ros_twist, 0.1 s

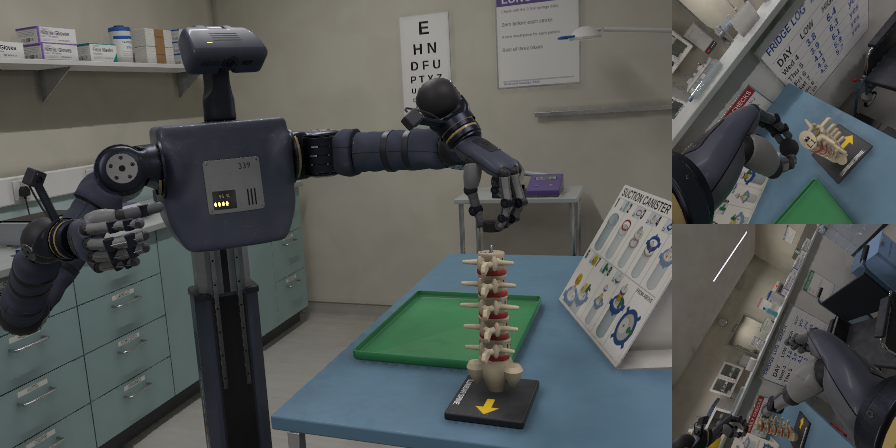R 577 -238 353, 36 92 17, 93 -35 -9, 96, tips 15 -12 123, 21 106 124, 4 106 125, -13 107 122, -28 104 102. L 653 286 290, 0 0 -100, -91 -42 0, 23, tips 15 -25 124, 24 -64 125, 6 -64 125, -10 -43 56, -22 -42 51. Camera 1570 -344 492, -92 36 -17, 38 92 -7

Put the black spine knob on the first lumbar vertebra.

right_twist: {linear: {x: 0.000, y: 0.000, z: 0.000}, angular: {x: 0.00, y: 0.00, z: 0.00}}
right_gripper: {position: 0.096}
right_thumb: {thumb_x: 0.000, thumb_y: 0.000, thumb_z: 0.000}
right_index: {index_x: 0.000, index_y: 0.000, index_z: 0.000}
right_middle: {middle_x: 0.000, middle_y: 0.000, middle_z: 0.000}
right_ring: {ring_x: 0.000, ring_y: 0.000, ring_z: 0.000}
right_little: {little_x: 0.000, little_y: 0.000, little_z: 0.000}
left_twist: {linear: {x: -0.002, y: -0.003, z: -0.006}, angular: {x: 0.02, y: -0.01, z: -0.01}}
left_gripper: {position: 0.008}
left_thumb: {thumb_x: 0.000, thumb_y: 0.000, thumb_z: 0.000}
left_index: {index_x: 0.000, index_y: 0.000, index_z: 0.000}
left_middle: {middle_x: 0.000, middle_y: 0.000, middle_z: 0.000}
left_ring: {ring_x: 0.000, ring_y: 0.000, ring_z: 0.000}
left_little: {little_x: 0.000, little_y: 0.000, little_z: 0.000}
